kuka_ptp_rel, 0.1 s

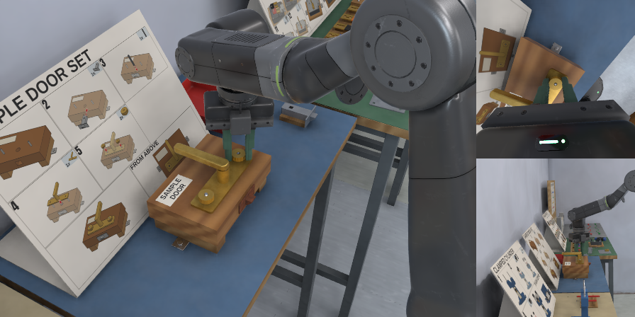R joints -20 34 76 0 70 -145, 572 120 94, 1 0 -100, -25 -97 0, 24. Torso joints 378. Base. Camera -51 343 688, 69 -25 -68, -34 -94 0

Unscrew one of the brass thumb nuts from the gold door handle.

PTP_REL {A1 0.02, A2 0.02, A3 -0.05, A4 0.04, A5 0.08, A6 -6.16}
GRIP(34.3)
